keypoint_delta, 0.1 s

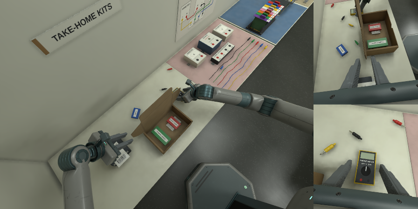R 116 849 472, -39 81 43, 73 0 68, 83. L -174 663 136, 39 83 40, 71 0 -70, 32. Base. Camera 867, -5 90 42, 100 5 0

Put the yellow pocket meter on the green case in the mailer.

R500500500523500522478500480 L500500500 B500500500
